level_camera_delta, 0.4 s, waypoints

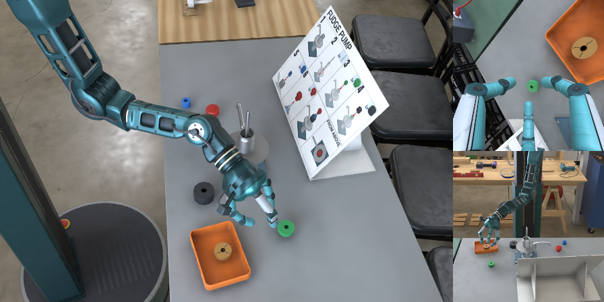R 103 892 555, 45 86 -23, -47 46 75, 51, tips 0 -34 152, 29 17 152, -29 17 152. Base. Camera 1817, 2 77 64, 100 -2 0

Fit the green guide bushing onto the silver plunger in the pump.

R498499499500500500501t500499500i500499500m500500500 B577500501
